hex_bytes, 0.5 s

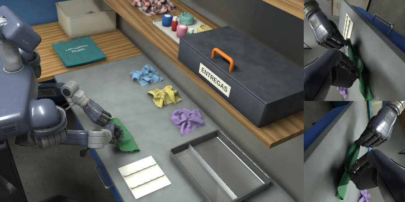R -116 1065 1059, 58 77 28, -39 -5 92, 0, tips 16 45 121, 25 51 126, 5 41 122, -13 47 122, -27 49 109. L -186 1069 1181, 57 77 29, -48 3 88, 0, tips 18 -47 121, 18 -59 126, 5 -49 124, -12 -49 122, -28 -51 110. Base. Camera 1126, 2 62 79, 100 -4 0

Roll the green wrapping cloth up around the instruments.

87E7FA812800800800FFF80080080080080080080080080080080080080080080086A80681B80B7FB7F8FFF800800800800800800800800800800800800800800800800800800
